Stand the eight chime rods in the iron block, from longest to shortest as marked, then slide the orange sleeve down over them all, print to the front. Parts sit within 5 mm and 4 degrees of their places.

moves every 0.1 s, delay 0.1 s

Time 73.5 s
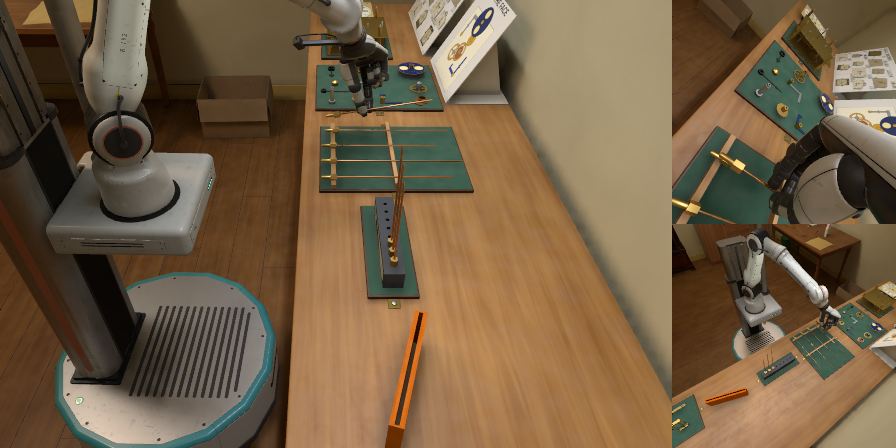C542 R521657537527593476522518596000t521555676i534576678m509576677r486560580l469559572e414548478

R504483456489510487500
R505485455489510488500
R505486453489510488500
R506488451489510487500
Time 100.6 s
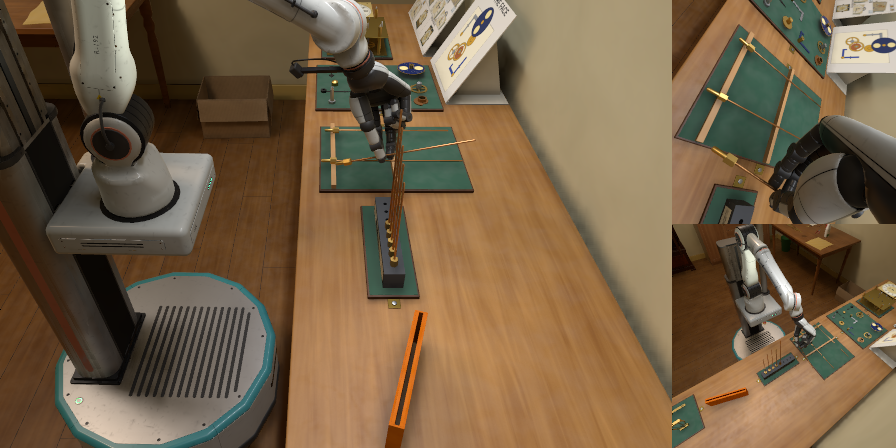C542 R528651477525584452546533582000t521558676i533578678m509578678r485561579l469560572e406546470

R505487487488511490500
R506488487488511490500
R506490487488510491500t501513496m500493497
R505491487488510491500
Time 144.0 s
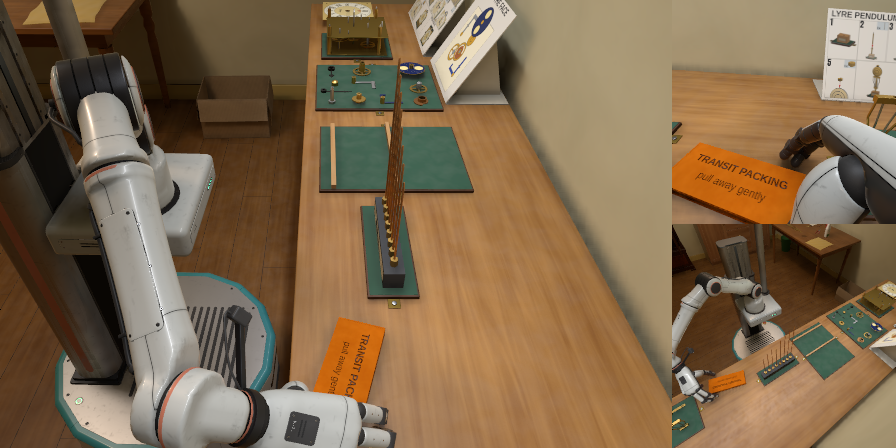C542 R503680345513587548596500473108t521502676i534632678m509632678r486557593l469556584e423582403

R500498501t500507500i500495500m500495500
Rt500506500i500495500m500495500
Rt500506500i500495500m500495500
Rt500505500i500495500m500495500
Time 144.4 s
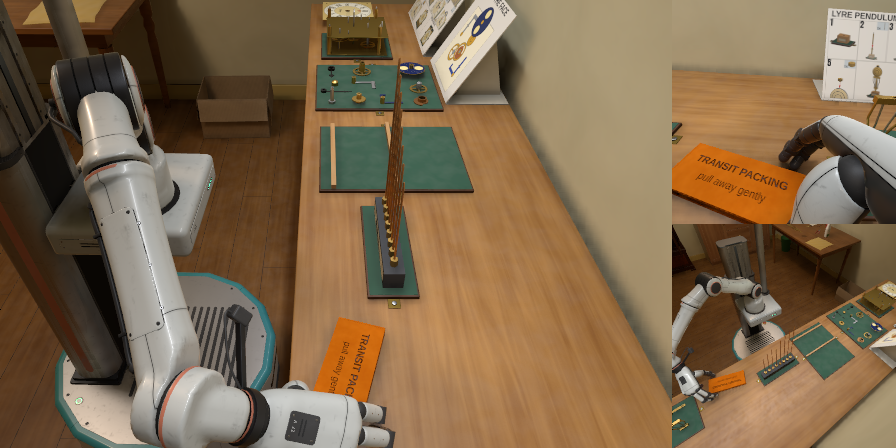C542 R503680345513587548596500473095t521509676i534625678m509626678r486557593l469556584e423582403

Rt500505500i500495500m500495500
Rt500505500i500495500m500495500
Rt500505500i500495500m500495500
Rt500505500i500495500m500495500
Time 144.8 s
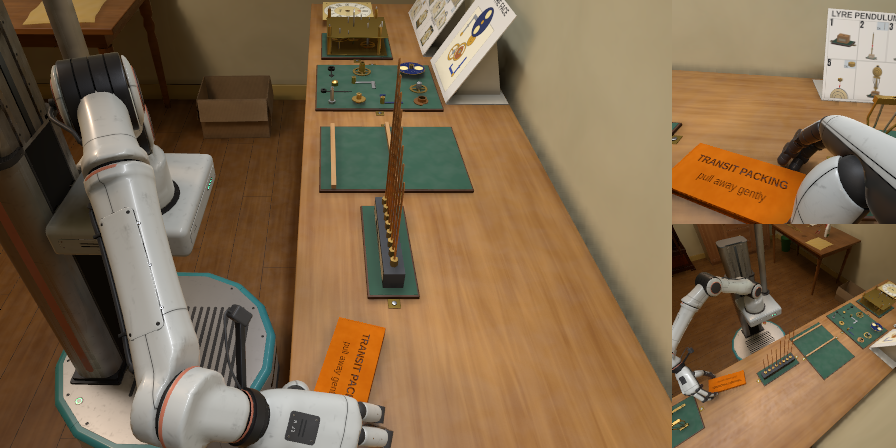C542 R503680345513587548596500473083t521515676i534619678m509620678r486557593l469556584e423582403

Rt500499500i500495500m501500500
Rt500505500i500498500m500498499
Rt501521498i499492499m500491498r500500497l501500497
Rt502536495i498485499m499484497r500500496l501501496
Rt503540493i498482498m499481496r500500496
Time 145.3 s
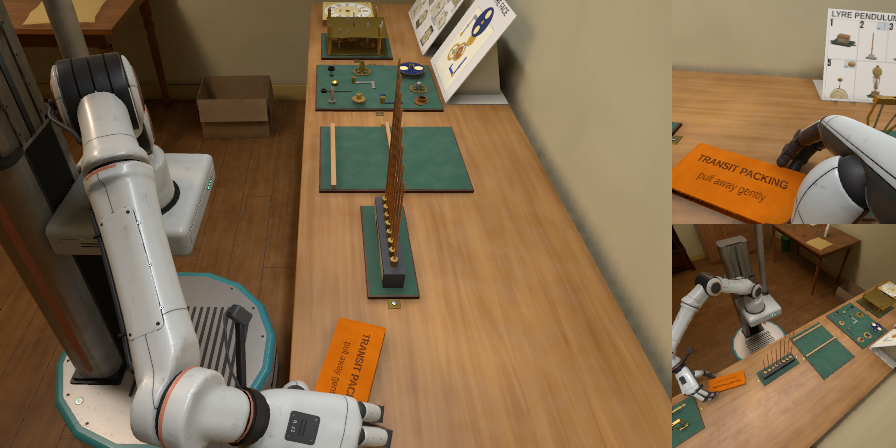C542 R503680345514587548596500473078t521518676i534616678m509619677r486557591l470556582e423582403

Rt503540493i498480498m500478496r500500496l501501496
R499499501500500501500i498485498m500475495r500500496
R499497501t502538492r500501496l500501497
R499492501r500501496l500501497
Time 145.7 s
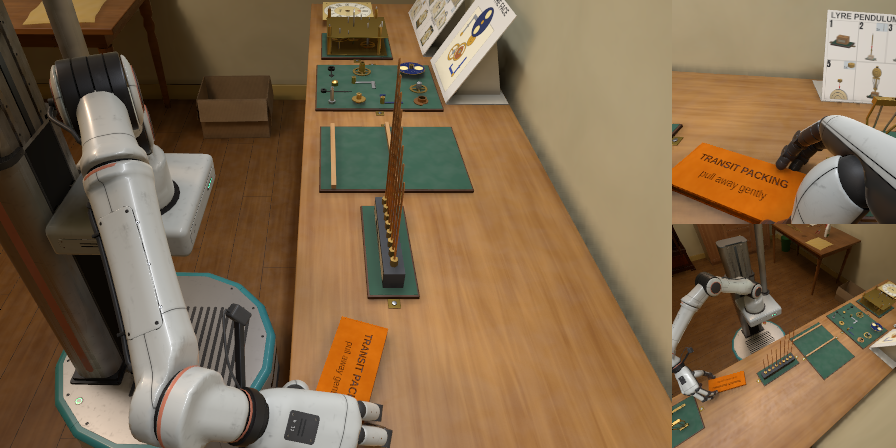C542 R503679345513586548596500473074t522520677i534611678m508619678r486557586l470557578e423581403

R500486501
R500478502497500501500t501538492i499485498r499501496l500501497
R500472503495500501500
R500465504493500502500r499501497l500501497
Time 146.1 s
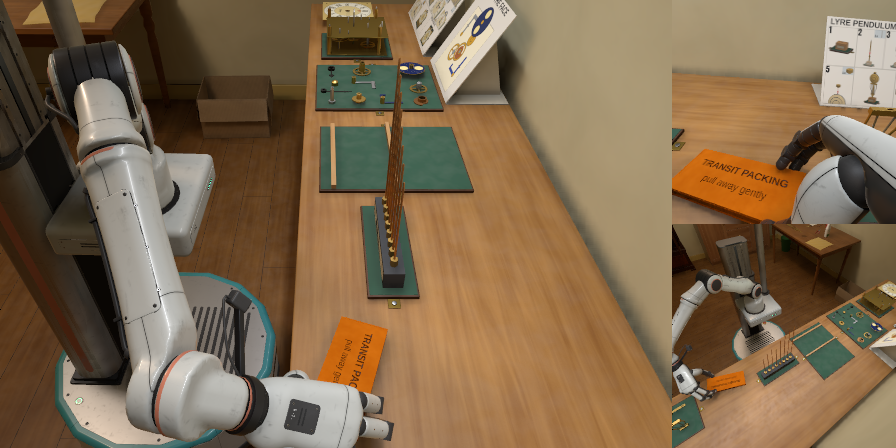C542 R503669345513589544596500473073t522520677i534611678m508620678r486559581l469559574e422576407

R501461505491499503500
R501458506489499503500r500502499
R500458507488500503500
R500457509487500504500
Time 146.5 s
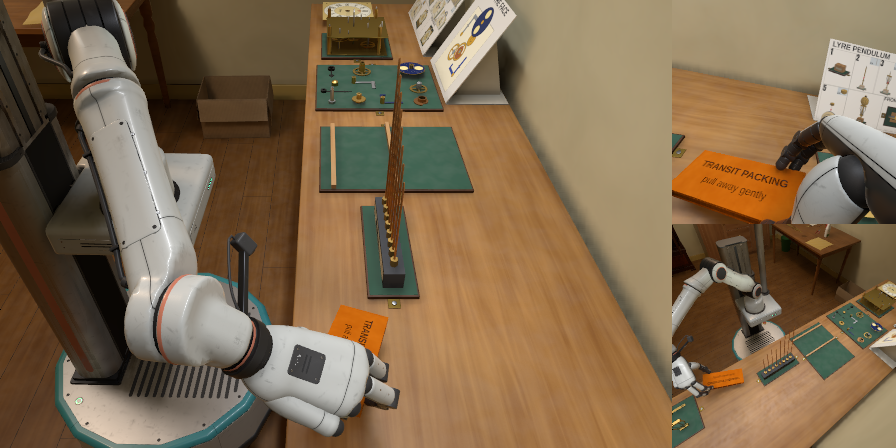C542 R503654346509595531596500473073t522520677i534610678m508620678r486560580l469559572e419565419

R501457510487499504500
R501457511486499504500
R501459512485499504500
R501459515483499504500t500538492r500501499
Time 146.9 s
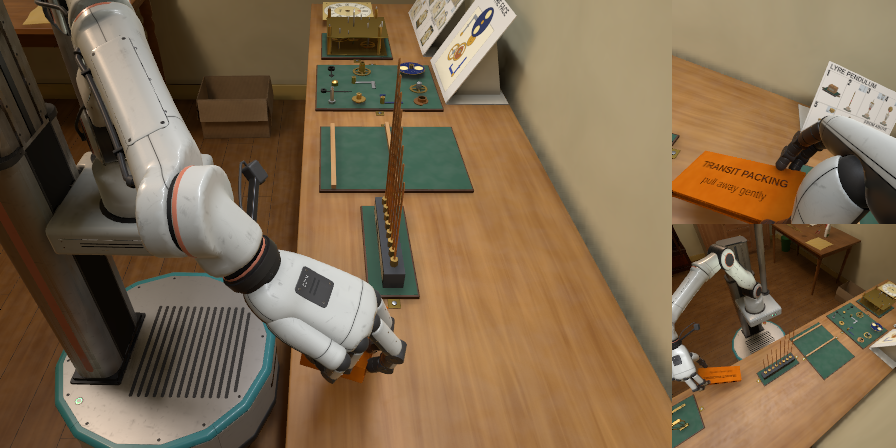C542 R503634350503600507596499474073t522520677i534610678m508620678r486560580l469559572e415555434

R501462517483499505500
R501466518482499505500
R501471518482499505500
R501476520482499505500
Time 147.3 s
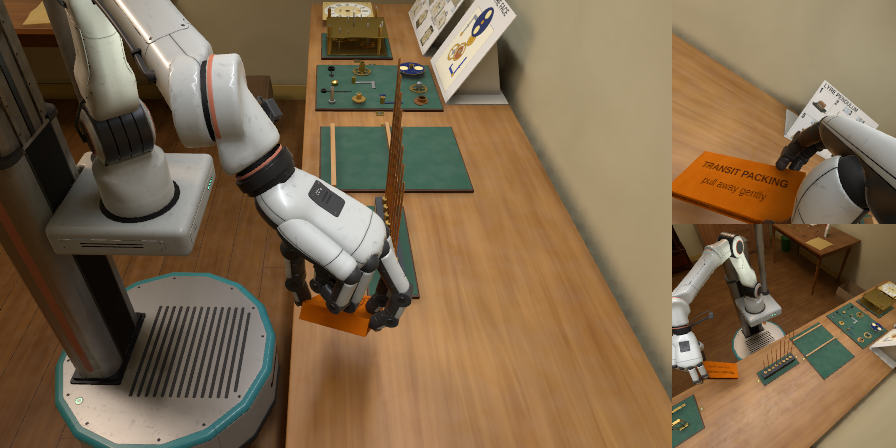C542 R503622355496599483597499474073t521520677i534610678m508620678r486561579l469559572e409548450

R501481520482500505500
R501488520482500506500
R502493520482499506500
R502500520482499505500
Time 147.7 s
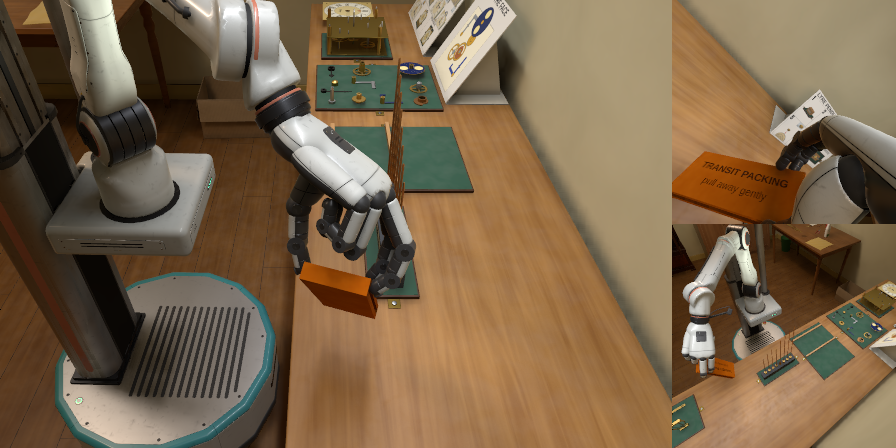C542 R504616363488588454597500474073t521520677i534611678m508620678r486561579l469559572e402546462

R501505519483499505500
R501510518485499504500
R502513516486499504500
R501516513487499504500
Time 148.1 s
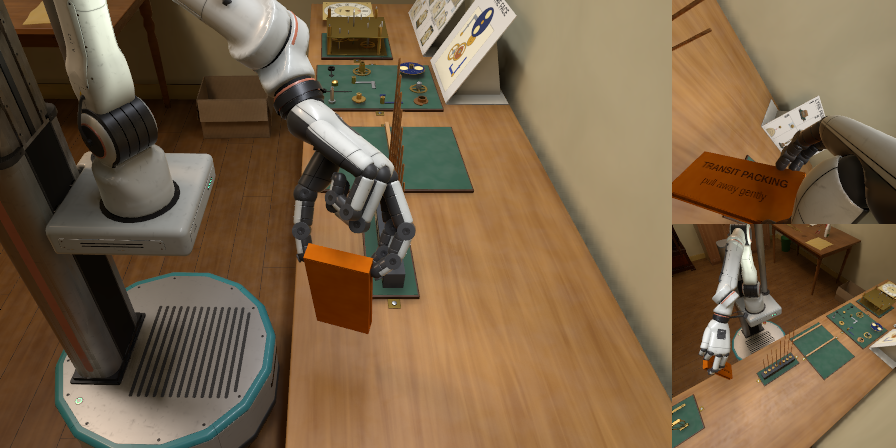C542 R504619368484576438597500475073t521520677i534611678m508620678r486561579l469559572e396545467

R501519512488500504500
R501521512488500504500
R501522512488499504500
R501525511488499503500t499538492m501475495
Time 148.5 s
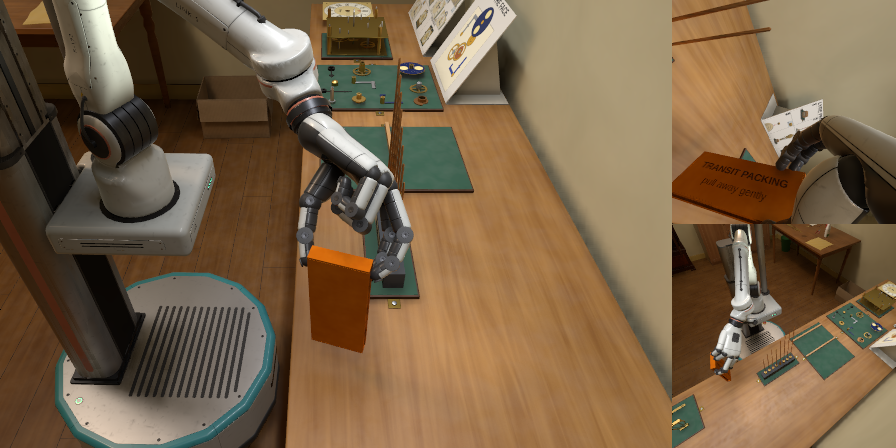C542 R505627373480563425597500475073t521520677i534611678m508620678r486561579l469559572e397545467

R501527510488499503500
R502522508490499503500
R501514505493500502500
R500507502
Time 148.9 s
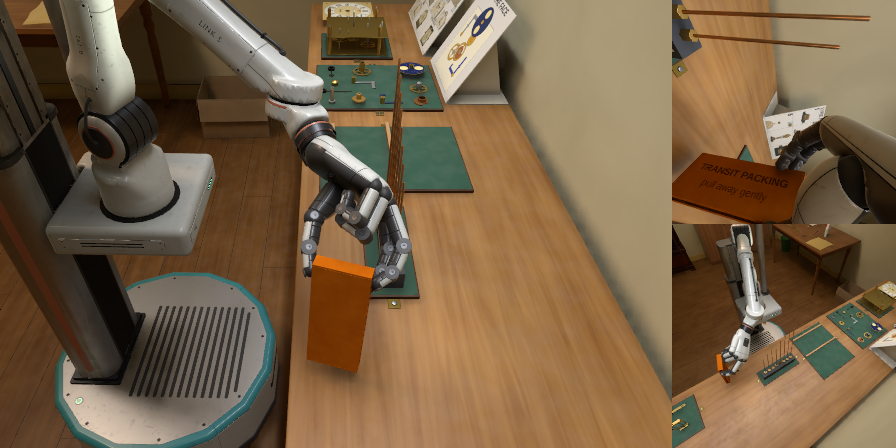C542 R505635376479551416597500475073t519521676i534610678m510620678r486561579l469559572e403546466

Rt502538492i498487498m499474494
hold
hold
hold
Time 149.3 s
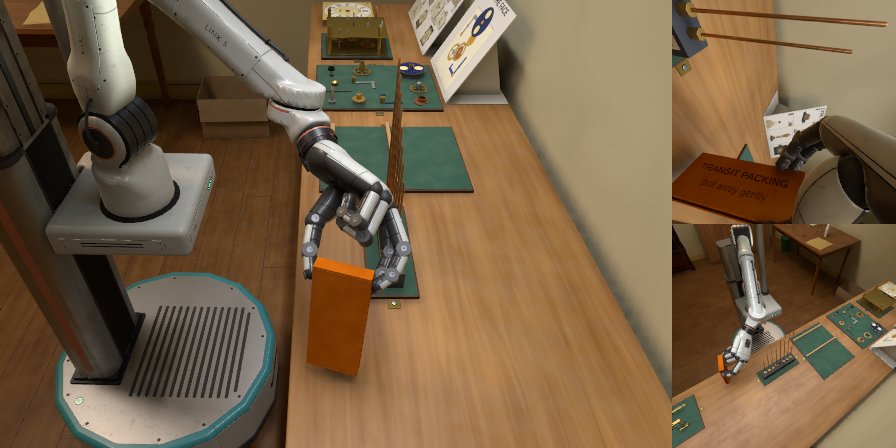C542 R506636376479550416597500475073t519521676i534611678m509620678r486561579l469559572e404546465

Rt503538492
R499499499
hold
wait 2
R499501499501499499500
